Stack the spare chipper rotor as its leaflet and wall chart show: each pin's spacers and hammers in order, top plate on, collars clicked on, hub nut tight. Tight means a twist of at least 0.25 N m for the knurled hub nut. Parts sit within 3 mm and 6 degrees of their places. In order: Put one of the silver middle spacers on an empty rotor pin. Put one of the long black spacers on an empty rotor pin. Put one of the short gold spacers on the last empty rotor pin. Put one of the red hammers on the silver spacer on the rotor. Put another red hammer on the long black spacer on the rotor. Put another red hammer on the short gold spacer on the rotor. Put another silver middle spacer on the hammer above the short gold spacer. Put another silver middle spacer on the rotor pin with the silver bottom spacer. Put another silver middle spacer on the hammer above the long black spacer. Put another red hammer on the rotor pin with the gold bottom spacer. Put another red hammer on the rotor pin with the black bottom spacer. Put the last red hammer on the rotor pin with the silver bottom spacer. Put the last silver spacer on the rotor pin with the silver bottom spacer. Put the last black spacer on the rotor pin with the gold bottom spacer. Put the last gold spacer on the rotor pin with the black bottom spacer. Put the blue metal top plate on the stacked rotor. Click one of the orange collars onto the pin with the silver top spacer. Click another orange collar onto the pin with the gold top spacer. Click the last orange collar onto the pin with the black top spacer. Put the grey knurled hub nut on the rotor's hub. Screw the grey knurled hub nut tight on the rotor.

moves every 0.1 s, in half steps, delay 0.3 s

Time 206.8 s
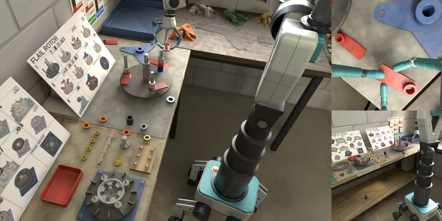C547 R511703546498598481511519598026t500489659i522506665m478506665e602610550

R468436441503498500500
R454428414e460482496
R443424396506496500500e444480493
R440422388e439478490
R438424384506498500500
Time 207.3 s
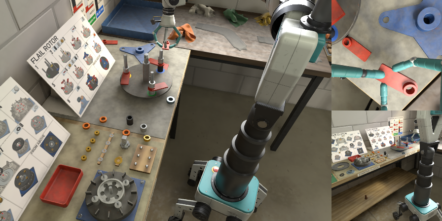C547 R509698542498598481511519598026t500489659i522506665m478506665e601609550

R438426384504498498500
R438426384504498498500
R437424383503496500500
R438426381504496501500
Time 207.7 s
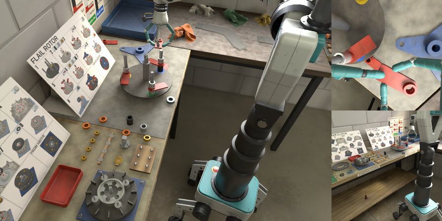C547 R499686524498599484509516598026t500489659i522506665m478506665e591605548

R436430380506496500500e406472458
R435444378e404474451
R432458376506498500500e400480441
R433484374e399494432
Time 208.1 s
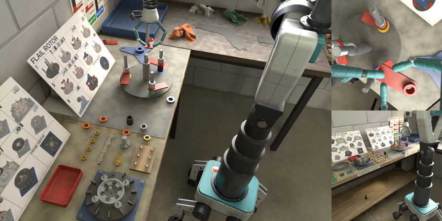C547 R488673505499599486508514599026t500489659i522506665m478506665e576603543

R435502378504498501500e408504429
R446516396504498501500e423508436
R458522421
R478518453
